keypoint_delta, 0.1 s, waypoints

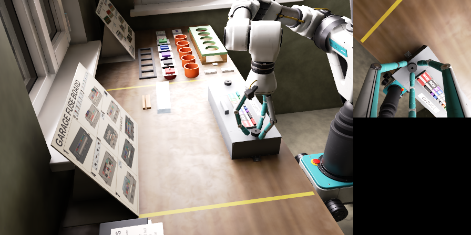R 203 580 765, 0 100 0, -45 0 89, 34, tips 0 -23 199, 20 12 199, -20 12 199. Base. Camera 666, -3 56 83, 100 6 0

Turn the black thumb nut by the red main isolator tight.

R500500501529499519474499479t500501500i500500500m500500500 B500500500
